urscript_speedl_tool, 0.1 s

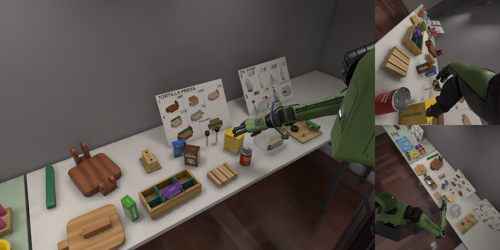R 249 754 938, -30 83 48, -95 -24 -18, 78, tips 15 1 125, 24 93 126, 6 94 125, -10 40 66. Base. Camera 1668, -2 59 81, 100 3 0

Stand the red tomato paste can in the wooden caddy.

speedl(in_tool([0.112, -0.056, 0.060, 0.55, -0.16, -0.09]), a=5)
rq_move(49)
set_thumb([0.000, 0.000, 0.000])
set_index([0.000, 0.000, 0.000])
set_middle([0.000, 0.000, 0.000])
set_ring([0.000, 0.000, 0.000])
set_base([0.000, 0.000, 0.00])
